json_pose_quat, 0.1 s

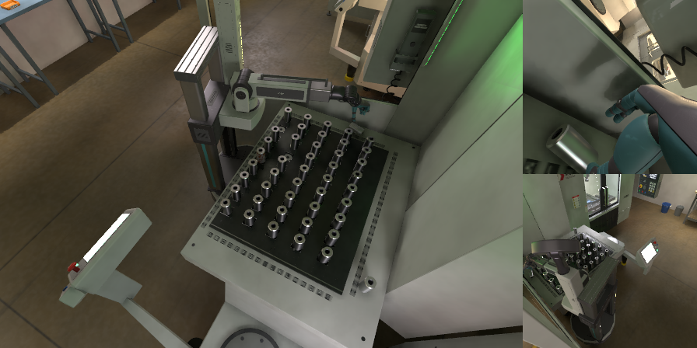R 714 82 108, 25 -17 -95, 56 83 0, 68, tips 15 6 122, 24 89 123, 6 89 123, -9 31 78, -18 32 70. Base. Camera 407 -1179 1216, -12 55 -83, 98 22 0
{"arm": {"position": [0.714, 0.082, 0.108], "rotation": [0.145, 0.291, 0.944, -0.045], "gripper": 0.068, "thumb": [0.015, 0.006, 0.122], "index": [0.024, 0.089, 0.123], "middle": [0.006, 0.089, 0.123], "ring": [-0.009, 0.031, 0.078], "little": [-0.018, 0.032, 0.070]}, "base": [0.000, 0.000, 0.000]}

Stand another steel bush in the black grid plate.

{"arm": {"position": [0.712, 0.082, 0.091], "rotation": [0.144, 0.290, 0.945, -0.044]}}
